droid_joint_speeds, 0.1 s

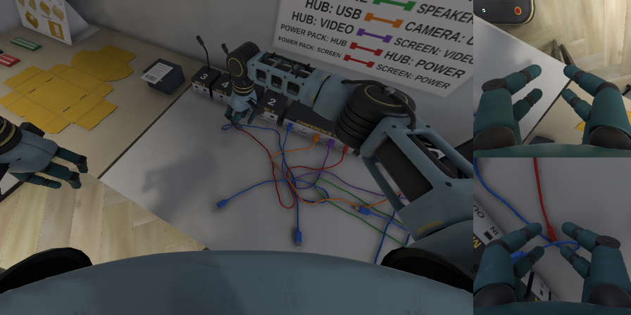R joints 78 5 -87 55 80 -85 -77, 556 -18 64, 0 0 -100, -60 80 0, 23, tips 18 -20 131, 19 20 131, -19 19 131, -19 -19 131. L joints 73 109 -66 139 -80 91 122, 287 369 191, 0 0 -100, 0 100 0, 27, tips 18 22 131, 19 -21 131, -19 -21 131, -19 21 131. Torso joints 664. Base. Head 0 60. Camera 120 2 567, 50 0 -87, 0 -100 0

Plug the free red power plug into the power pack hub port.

[0.02, 0.00, -0.03, 0.00, 0.03, 0.02, 0.00, 0.79, 0.000, 0.000, 0.000, 0.000, 0.000, 0.000, 0.000, 0.000, 0.000, 0.000, 0.000, 0.000, 0.00, 0.00, 0.00, 0.00, 0.00, 0.00, 0.00, 0.76, 0.000, 0.000, 0.000, 0.000, 0.000, 0.000, 0.000, 0.000, 0.000, 0.000, 0.000, 0.000, 0.000, 0.000, 0.000, 0.00, 0.00, 0.00]
